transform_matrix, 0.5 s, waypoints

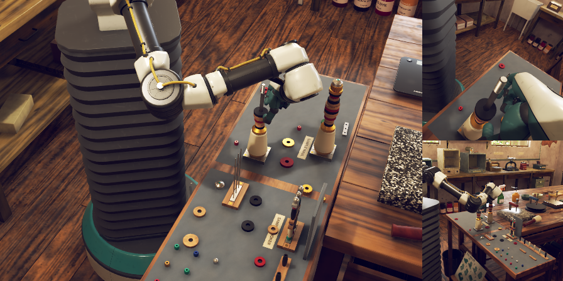R 335 -375 1017, -31 9 -95, 26 96 0, 29, tips 16 16 107, 16 77 108, 6 43 73, -10 41 63, -22 39 58. Base. Camera 24 -1412 1895, 12 73 -67, 99 -15 1
matrix: -0.913 0.263 -0.311 0.335 0.248 0.965 0.087 -0.375 0.323 0.002 -0.946 1.017; gripper: 0.029; thumb: 0.016 0.016 0.107; index: 0.016 0.077 0.108; middle: 0.006 0.043 0.073; ring: -0.010 0.041 0.063; little: -0.022 0.039 0.058
base: 0.000 0.000 0.000

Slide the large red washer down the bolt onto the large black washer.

matrix: -0.864 0.404 -0.301 0.381 0.381 0.915 0.132 -0.437 0.329 0.000 -0.944 1.055; index: 0.016 0.078 0.108; ring: -0.010 0.041 0.066; little: -0.021 0.039 0.059
